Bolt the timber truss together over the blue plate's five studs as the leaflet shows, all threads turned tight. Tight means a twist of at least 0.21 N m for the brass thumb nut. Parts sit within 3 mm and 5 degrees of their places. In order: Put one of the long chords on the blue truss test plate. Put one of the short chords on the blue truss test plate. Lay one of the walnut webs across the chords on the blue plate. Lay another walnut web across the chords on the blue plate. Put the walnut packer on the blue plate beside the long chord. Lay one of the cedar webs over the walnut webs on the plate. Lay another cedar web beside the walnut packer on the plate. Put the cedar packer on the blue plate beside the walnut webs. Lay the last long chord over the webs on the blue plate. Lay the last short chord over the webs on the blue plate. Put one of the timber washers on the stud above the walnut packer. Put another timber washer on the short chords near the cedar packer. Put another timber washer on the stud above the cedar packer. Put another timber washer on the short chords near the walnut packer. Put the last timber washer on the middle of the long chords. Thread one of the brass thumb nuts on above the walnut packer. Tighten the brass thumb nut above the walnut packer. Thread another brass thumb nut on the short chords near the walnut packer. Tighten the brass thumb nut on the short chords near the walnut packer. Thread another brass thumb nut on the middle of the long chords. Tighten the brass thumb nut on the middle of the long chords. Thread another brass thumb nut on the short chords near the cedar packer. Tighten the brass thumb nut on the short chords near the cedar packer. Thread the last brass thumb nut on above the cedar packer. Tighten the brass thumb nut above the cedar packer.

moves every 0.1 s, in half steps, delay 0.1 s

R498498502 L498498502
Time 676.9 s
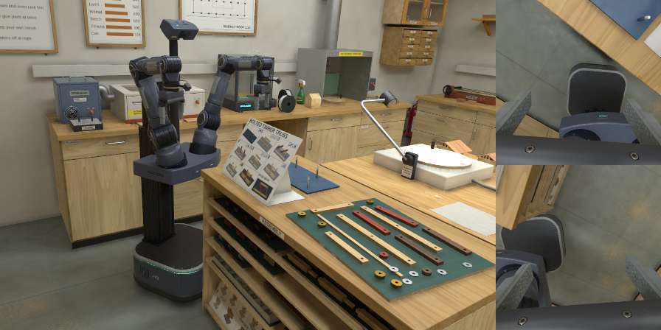C519 R423598660500600500452500412110e377551722 L522603770500600500453500412110e472552830

R498496502 L498496502
R498486502e500486500 L498486500e500486500
R498472500e500472500 L498472500e500472500
R498460500e500462500 L498460500e500462500
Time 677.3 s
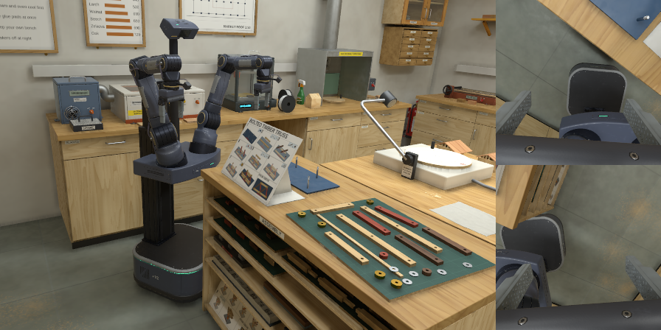C519 R423595660500600500452500412110e377548722 L522599770500600500453500412110e472549830

R498452502e500460498 L498450502e500460500
R498446502e500458498 L498446502e500458500
R498454500e500458500 L498456502e500458500
R498458500e500458500 L498458500e500458500
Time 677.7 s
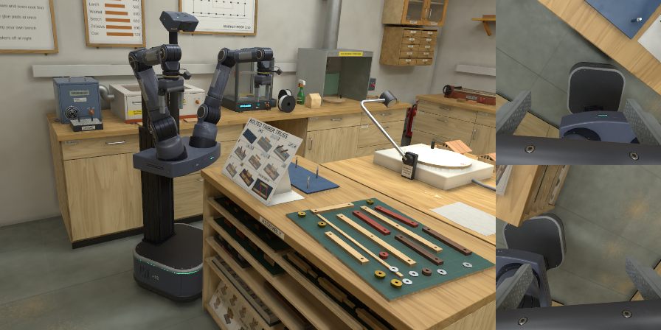C519 R423584660500600500452500412110e377539722 L522589770500600500453500412110e472540829

R498460502e500460500 L498460500e500460500
R500458502e500460500 L498458502e500460500
R500458502e500458500 L498458502e500458500
R498458502e500458500 L498458502e500458500
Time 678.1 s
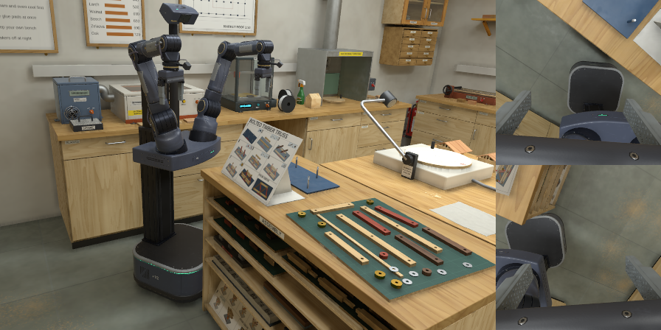C519 R423576660500600500452500412110e377530722 L522580770500600500453500412110e472531829

R496460501e500458502 L498460500e500458500
R498458500e500458500 L498458500e500458500
R498458502e500458500 L498458502e500458500
R498458502e500458500 L498458502e500458500
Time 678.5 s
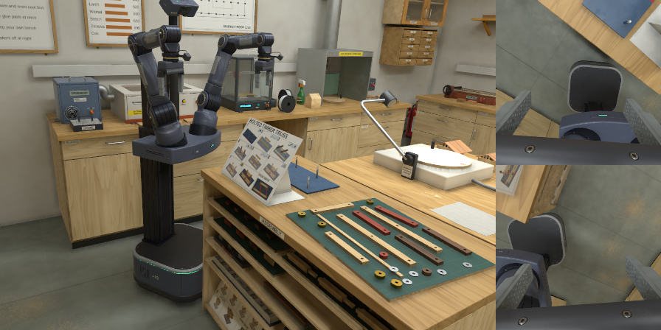C519 R423567660500600500452500412110e377521722 L522571770500600500453500412110e472522829

R498466502e500458502 L498466502e500458500
R498476500e500466502 L498476500e500466502
Le500484500
hold
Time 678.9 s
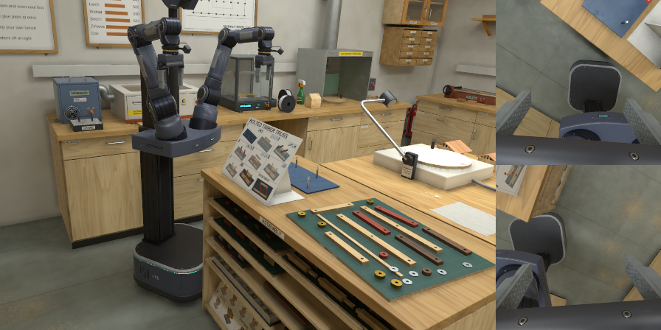C519 R423562660500600500452500412110e377514722 L522566770500600500453500412110e472516830

R498498502 L498498502
hold
hold
R498498502496490493500
R496498503493478483500
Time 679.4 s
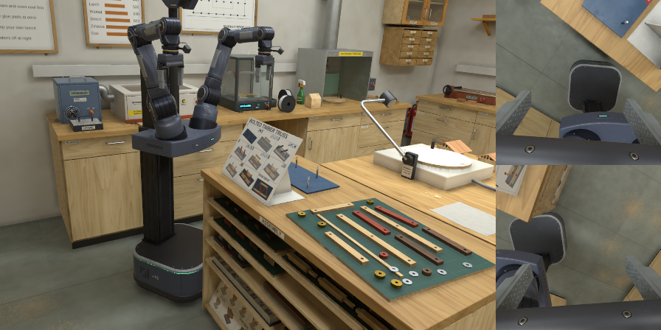C519 R423562660500600500453500412110e376515723 L522566770500600500453500412110e472516830

R495498505489466474500
R495496507487454466500
R496496509490452461500
R496496509495456464500
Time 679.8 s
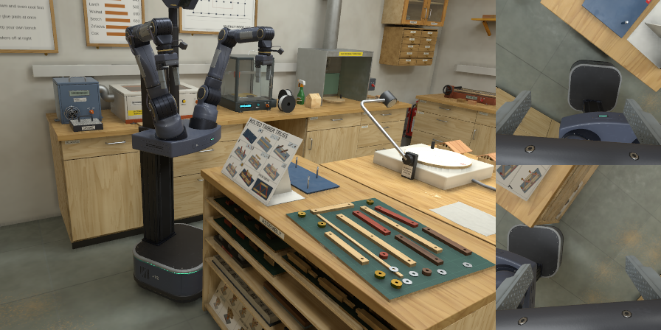C519 R422562661522597495480500402110e370517731 L522566770500600500453500412110e472516830

R498496509496464472500
R497496507498478482500
R499498504500490490500
hold
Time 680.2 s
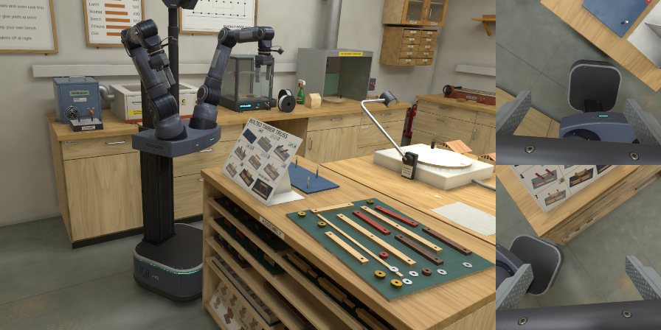C519 R422561662540591501502500400110e366518732 L522566770500600500453500412110e472516830

hold
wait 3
R496498503
hold
hold
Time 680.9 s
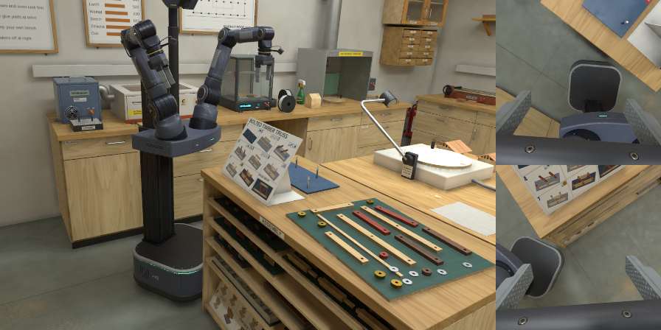C519 R422561662541591501502500400110e366518732 L522566770500600500453500412110e472516830

hold
B499498498
B497491493
B493482485
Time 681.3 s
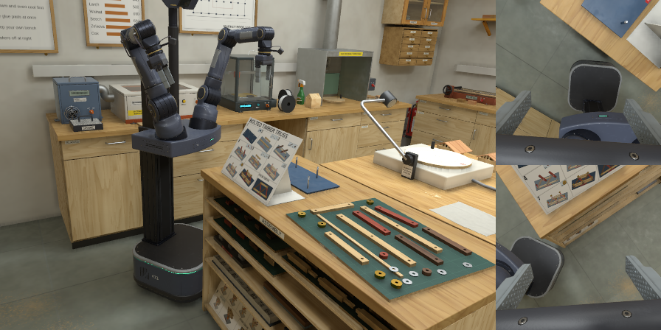C519 R420561662541591500501500400110e364518732 L521566768500600500452500412110e471516828

B489473476
B486464469
R496498499500498500500 B483456462
B480450457
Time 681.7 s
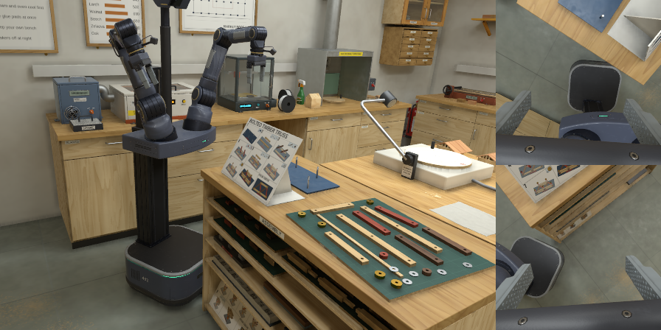C519 R397561651540591497493500400110e348518726 L507566748500600500444500417110e463516812

B477444452
B475441449
B474438445
B474437444
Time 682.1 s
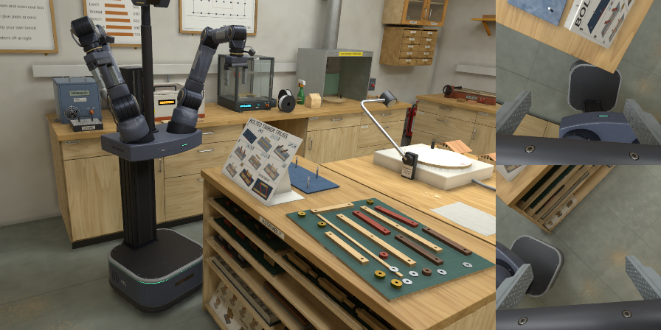C519 R356561638540591491478500402110e319518719 L479566717500600500432500426110e446516788

B473436445
R496500501 B475440448
B476442449
B478447453
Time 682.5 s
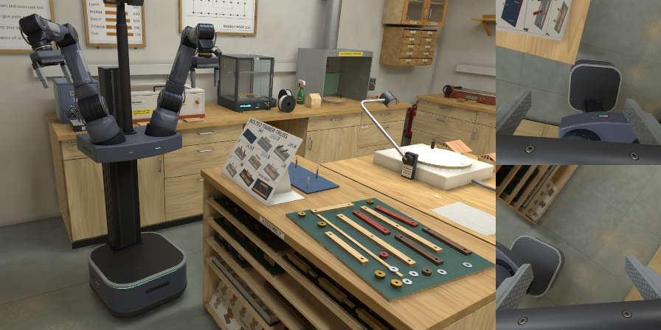C519 R310561631538591485463500407110e287518718 L445566689500600500421500438110e424516764

B481454460
B485461467
B488469473
B491477480
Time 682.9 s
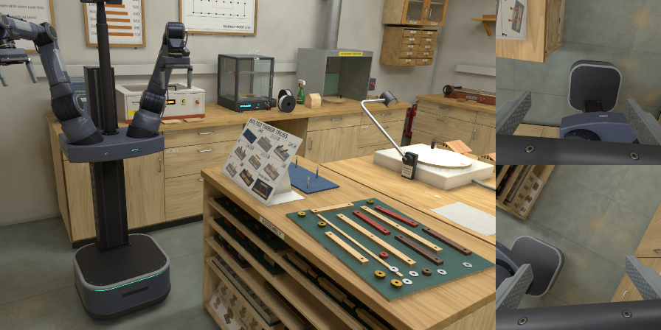C519 R281561631536591481453500412110e267518719 L421566674500600500415500447110e408516751

B495487489
hold
B504500500
B510501500
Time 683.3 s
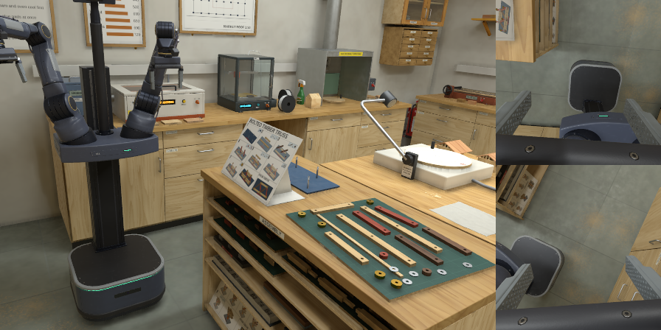C519 R276561631536591480451500413110e264519719 L417566672500600500414500449110e405516749

B516502500
B521502500
B526502500
B531503500
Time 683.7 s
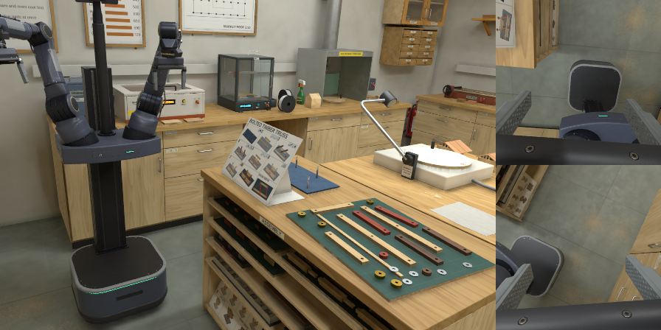C519 R280561624536591480451500413110e269518712 L422566665500600500414500449110e410516741

B536504501
B542504501
B545504500
B550505500
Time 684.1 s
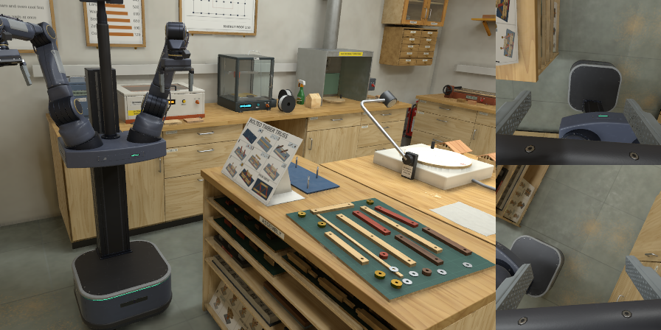C519 R291561610536591480451500413110e279518698 L432566651500600500414500449110e420516727

B555506500
B557505500
B561505500
B563506501
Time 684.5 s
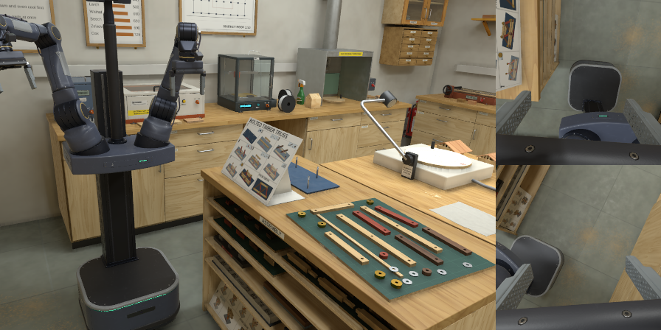C519 R306561589535591480452500413110e294518678 L447566630500600500414500449110e435516707

B568507501
B570507500
B571507500
B571507501
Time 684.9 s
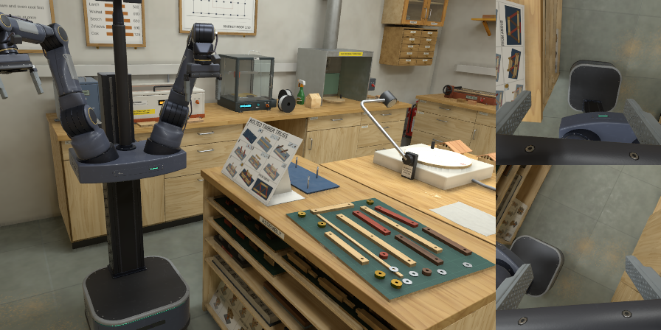C519 R324561565535591480452500412110e312518654 L465566606500600500414500449110e453516683

B574507501
B576507500
B575507500
B573507500
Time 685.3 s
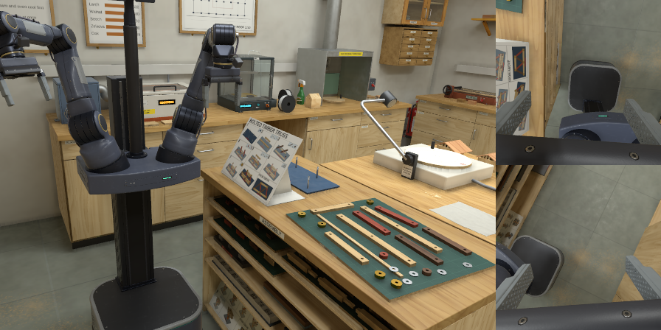C519 R343561539535591480452500412110e331518627 L485566580500600500414500448110e472516657

B573507501
B573507501
B571506500
B567506500
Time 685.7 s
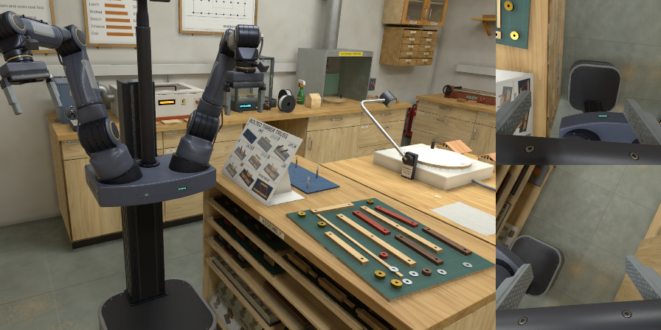C519 R362561513535591481452500412110e349518602 L503566555500600500414500448110e490516632

B567506500
B563506500
B560506501
B556506501
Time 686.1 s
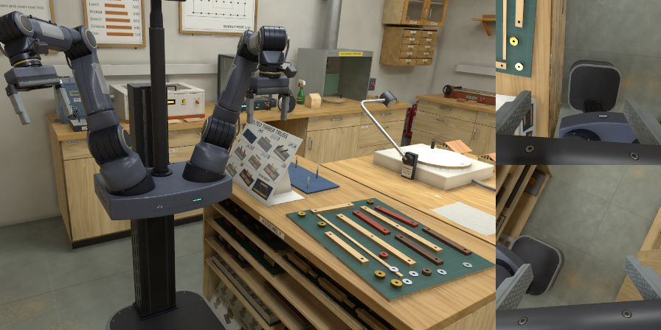C519 R379561491536591481452500412110e366518579 L520566532500600500414500448110e507516609

B552505500
B549504500
B545504500
B539504500
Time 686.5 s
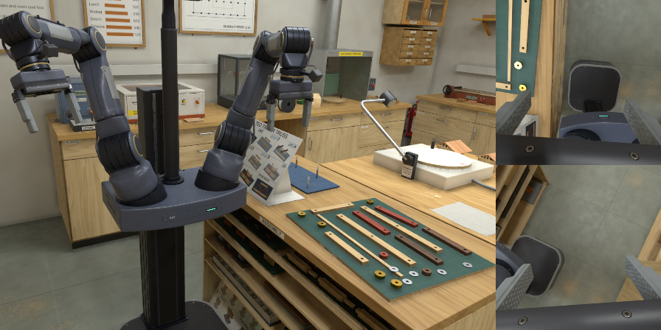C519 R392561473536591481452500412110e379518562 L533566515500600500414500448110e520516592

B535504500
B530503500
B525502500
B519502501
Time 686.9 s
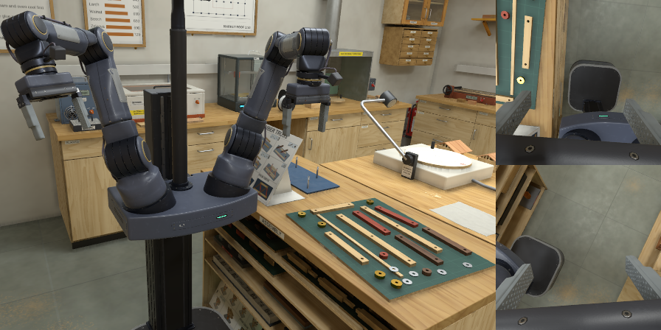C519 R400561463536591481452500412110e387518551 L541566504500600500415500448110e528516582

B513501500
B508501500
hold
hold
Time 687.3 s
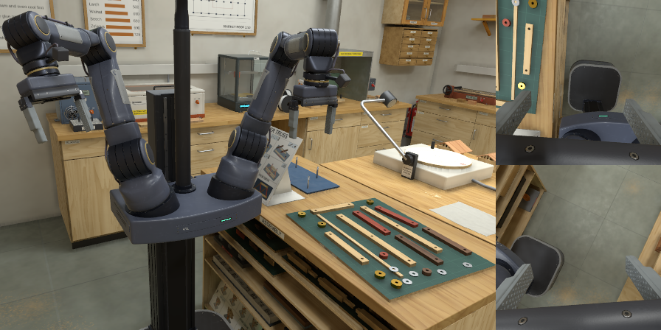C519 R402561460536591481452500412110e389518548 L543566502500600500415500448110e530516579

hold
hold
hold
hold
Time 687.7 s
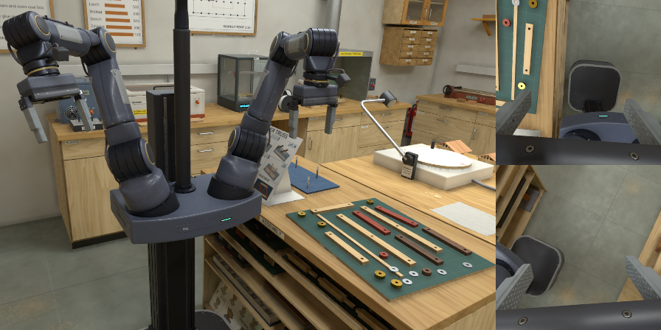C519 R402561460536591481452500412110e389518548 L543566502500600500415500448110e530516578

hold
L513512514498488498500
L530526527495476497500
L549540543493462495500
L562552555493450493500
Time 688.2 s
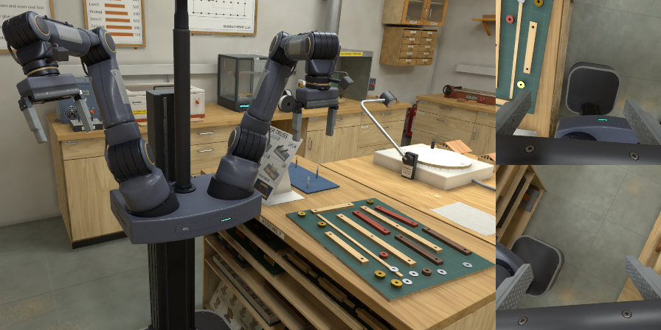C519 R402561460536591481452500412110e389518548 L547570505502600498421500438110e530516584

L572562563492442491500
L574562565494440491500
L575562567494440489500
L577564568496440489500
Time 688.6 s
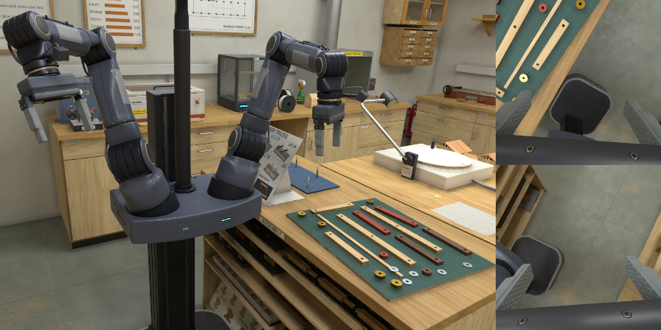C519 R402561460536591481452500412110e389518548 L563583519510599495455500411110e527516594

L570558564498444488500
L562552557498450488500
L547540544498462490500
L530526529499476494500
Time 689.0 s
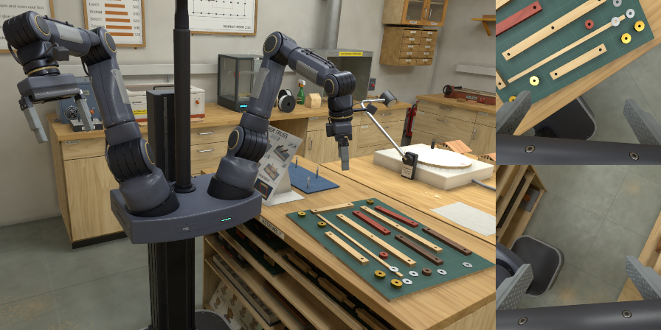C519 R402561460536591480452500412110e389518548 L578596532519598499494500400110e526516596

L513510514502488498500
L505502505
hold
hold
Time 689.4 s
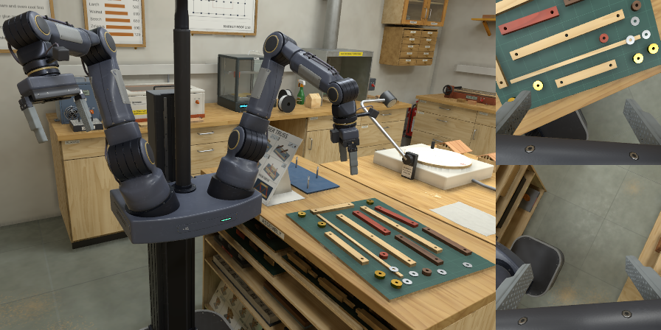C519 R402561460536591480452500412110e389518548 L581598534521598501502500400110e526516595

L511516504498512502460
L524536507499528504460
L540558514502542508460
L551574518502554510460
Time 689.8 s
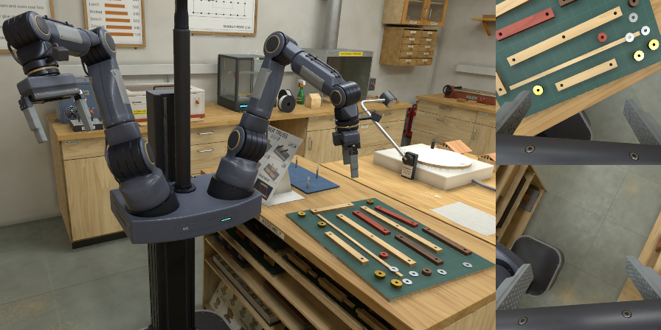C519 R402561460536591480452500412110e389518548 L584604535518598498488500401100e529516591

L559586521502562510460
L562588522504564509460
L562588524506566509472
L562588526508568509500
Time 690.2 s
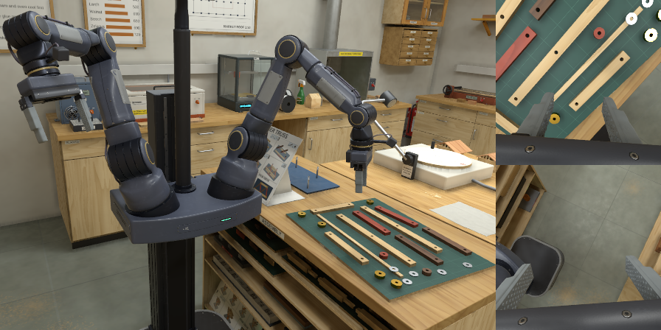C519 R402561460536591480452500412110e389518548 L597622540508600495445500416043e541521578

L558584525507564507500
L551574520507556505500
L538556517507542503500
L525536511504528501500
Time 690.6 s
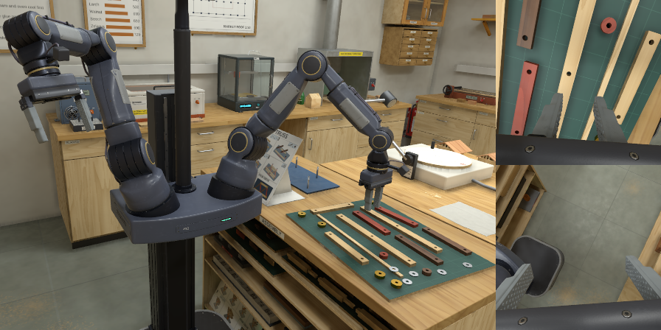C519 R402561460536591480452500412110e389518548 L609640545501600499415500448036e556531571

L511514506502514500500
L502502502500504500500
hold
hold
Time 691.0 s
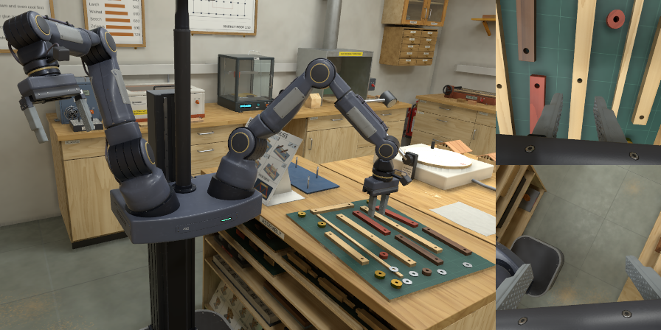C519 R402561460536591480452500412110e389518548 L612643546500600500410500456036e558533570

hold
L498498502
L496496503
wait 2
L498498502
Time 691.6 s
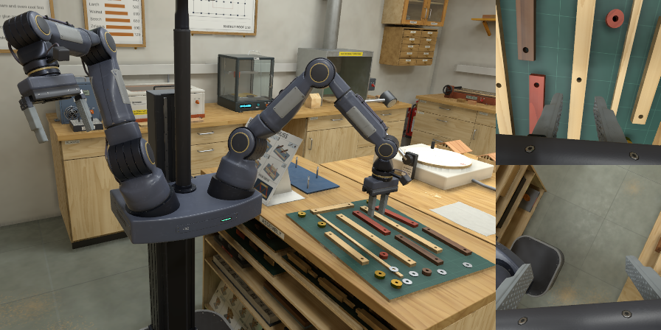C519 R402561460536591480452500412110e389518548 L611643546500600500410500456036e558532571

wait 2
L498518500
L498538500
L500560500
L500572498
